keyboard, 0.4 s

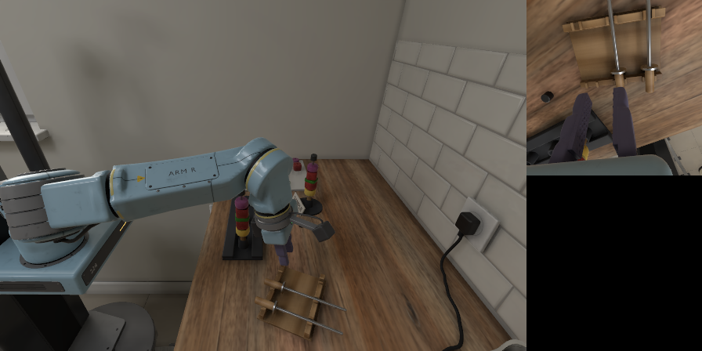R 43 390 358, 22 97 -7, -32 0 -95, 25. Camera 503, 0 50 87, 100 -1 0

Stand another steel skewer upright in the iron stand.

> d23 f31 s23 i2 e4 j6
